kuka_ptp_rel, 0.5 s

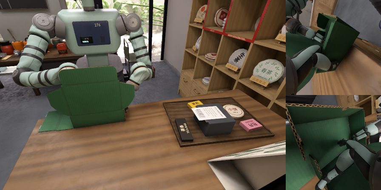R joints 46 28 -45 102 77 -100 -16, 461 -67 891, 41 -32 -85, -12 91 -40, 81, tips 16 -31 88, 18 109 90, 4 111 90. L joints 22 15 -13 107 75 -101 -37, 458 111 883, 40 3 -92, -1 100 3, 4, tips 14 -38 102, 16 -54 103, 4 -56 103. Torso joints 294. Base. Camera 1007 63 1336, -81 20 -55, 25 97 0

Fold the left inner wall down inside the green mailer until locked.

R: PTP_REL {A1 0.14, A2 -0.12, A3 -0.06, A4 -0.14, A5 0.03, A6 -0.08, A7 0.08}
R: SET_thumb({thumb_x -0.3, thumb_y -0.9, thumb_z -0.7})
R: SET_index({index_x 0.0, index_y 1.4, index_z -0.5})
L: PTP_REL {A1 -9.40, A2 -1.88, A3 -0.65, A4 5.83, A5 -13.67, A6 17.61, A7 -18.23}
L: GRIP(0.0)
